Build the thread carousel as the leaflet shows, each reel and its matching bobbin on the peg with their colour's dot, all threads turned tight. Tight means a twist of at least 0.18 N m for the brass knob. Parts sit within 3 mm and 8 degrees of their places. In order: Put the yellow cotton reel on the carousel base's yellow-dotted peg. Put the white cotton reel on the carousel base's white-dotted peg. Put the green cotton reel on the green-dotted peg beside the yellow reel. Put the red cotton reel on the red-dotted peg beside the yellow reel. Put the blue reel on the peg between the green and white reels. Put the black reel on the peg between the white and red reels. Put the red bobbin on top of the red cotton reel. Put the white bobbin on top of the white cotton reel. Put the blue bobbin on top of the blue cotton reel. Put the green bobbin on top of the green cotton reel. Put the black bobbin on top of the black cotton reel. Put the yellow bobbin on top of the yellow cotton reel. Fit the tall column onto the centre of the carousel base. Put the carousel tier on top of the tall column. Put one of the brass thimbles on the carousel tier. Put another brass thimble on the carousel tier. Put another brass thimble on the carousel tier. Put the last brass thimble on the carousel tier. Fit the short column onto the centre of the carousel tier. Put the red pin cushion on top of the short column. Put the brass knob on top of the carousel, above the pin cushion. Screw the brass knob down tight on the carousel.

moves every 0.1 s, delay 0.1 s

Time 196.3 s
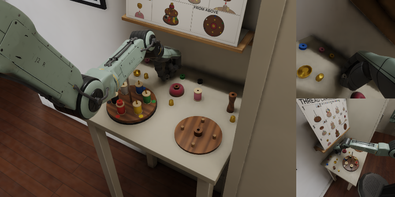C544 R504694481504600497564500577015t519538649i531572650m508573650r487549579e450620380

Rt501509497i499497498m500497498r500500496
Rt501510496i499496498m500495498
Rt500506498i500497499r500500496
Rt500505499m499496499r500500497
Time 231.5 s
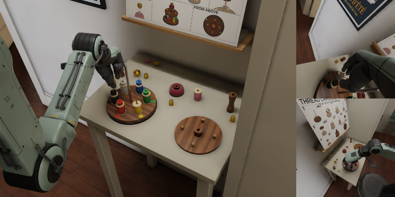C544 R457671453519598500500500600025t519534649i531578650m509578649r487548579e431630339

R504493522500497492500
R502495512500498495500
R501498504
R500500500501500499500
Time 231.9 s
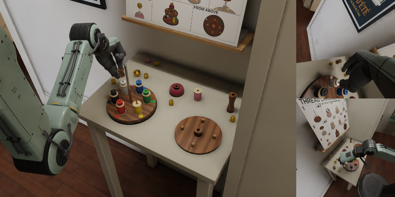C544 R459668461529596500497501600025t519534649i531578650m509578649r487548579e433630348

hold
hold
hold
Rt500498501i499504501m499498499
Rt500486502i498517503m498487490
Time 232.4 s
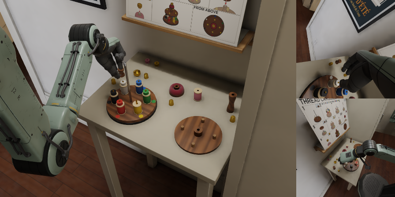C544 R459668461529596501497500600025t519534649i531578650m509578649r487548579e433630347

Rt500470502i496528502m498475468
Rt501463500i491539498m500479456
Rt501471498i491530496m501490456
Rt500480496i493518496m501498472
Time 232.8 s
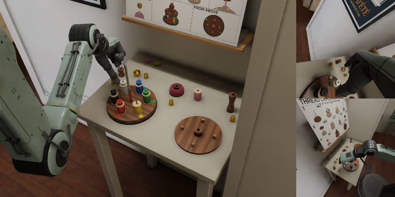C544 R459668461529596501497500600064t519501651i524615652m507553611r487548579e433630347

Rt500490497
Rm500499495
hold
hold
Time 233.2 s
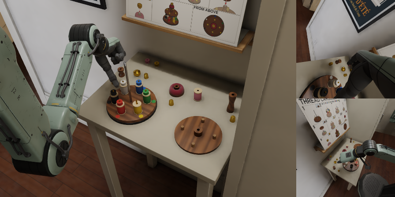C544 R459668461529596501497500600081t519487647i520623649m508552590r487548579e433630347

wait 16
R502500502t500507502i500498501
R503501505t500511501i500494501
R504502507t500513501i500491501
R505503509500500499500t500512500i500490500
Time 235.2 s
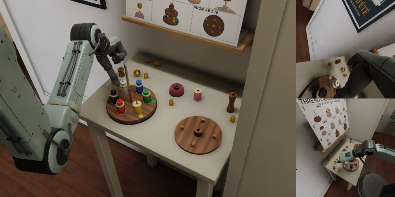C544 R460669462529596501497500600071t520495649i520619650m508552590r487548579e433630348

R505504510500499498500t500511500i500490500
R505504511500499498500t500511500i500490500
R506505513500500498500t500511500i500490500
R508505515501499497500t500511500i500489500
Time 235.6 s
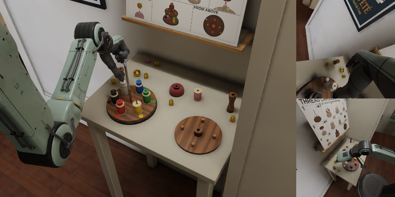C544 R463670467532595501496500600051t520509649i520606650m508552590r487548579e434629352

R508506516501499497500t500510500i500489500
R508505517501499496500t500510500i500489500
R508506516500499496500t500509500i500489500
R509506516501499497500t500509500i500489500
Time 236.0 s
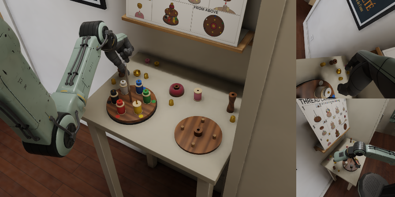C544 R467673474537593502495500600032t520521649i520592650m508552590r487548579e435629358

R509507516501499497500t500500499i500497500m500500499
R509506517501499496500t500505499i500493499m500500497r500501498
R509507516501499496500t500499500i500497500m500501500r500500501
R509507516501499497500t500502501m500500501r500500501
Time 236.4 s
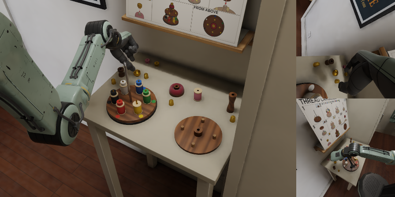C544 R472676481542591503494500600022t520527648i520584650m508552588r487549578e437627365

R510507516500499497500t500499500
R510507515501499496500t500505499i500495499m500500499r500500499
R510508514501499497500t500502500i499500500m500501500r499500500
R511508514501499497500i500501500r499500500
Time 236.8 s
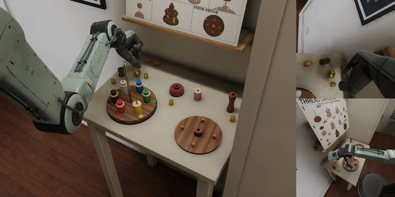C544 R476679488546589503492500600018t520529648i520581650m508552589r487548579e438625372

R513508514501499497500m500500501r500500501
R513508513501499497500
R513507513
R513507512
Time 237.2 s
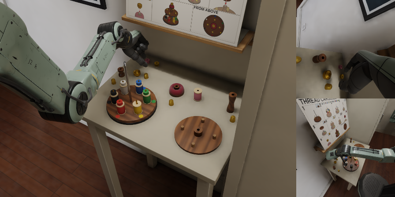C544 R482683494550587504491500600020t520529649i520583650m508553589r486548580e441623378

R513506511
R512506510
R511505510
R510504509
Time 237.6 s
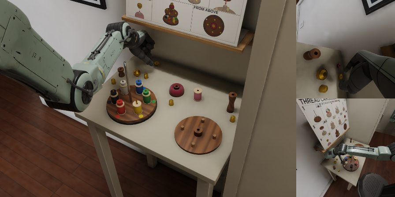C544 R488686499550587505491500600020t520529649i520583650m508552589r486548580e444620384

R509504507
R508503506
R506502505
R504501504
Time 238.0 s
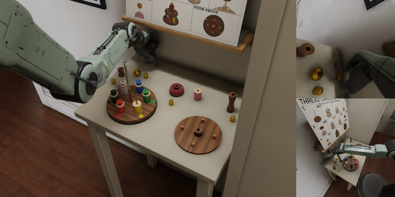C544 R492688502550587505491500600020t520529649i520583650m508552589r486548580e446617389

R502501502
hold
R500500500
hold
R500501500
